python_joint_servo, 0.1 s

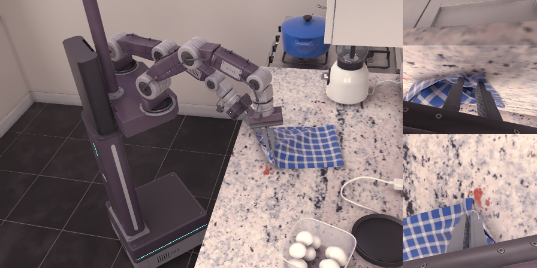R joints 64 44 62 -2 64 -118, 276 -661 86, 5 -17 -98, -81 57 -14, 6. L joints -66 75 37 2 15 -2, 358 -491 18, 32 -73 -60, 92 40 0, 24. Torso joints 642. Camera -449 -1647 1139, 33 71 -62, 87 -49 -10
right.servo_j([1.125, 0.766, 1.089, -0.035, 1.110, -2.068])
right.gripper.move(0.006)
left.servo_j([-1.153, 1.314, 0.640, 0.027, 0.261, -0.029])
left.gripper.move(0.024)
torso.move(0.642)

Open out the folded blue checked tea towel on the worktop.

right.servo_j([1.125, 0.766, 1.088, -0.035, 1.110, -2.069])
right.gripper.move(0.004)
left.servo_j([-1.152, 1.323, 0.629, 0.021, 0.276, -0.026])
left.gripper.move(0.014)
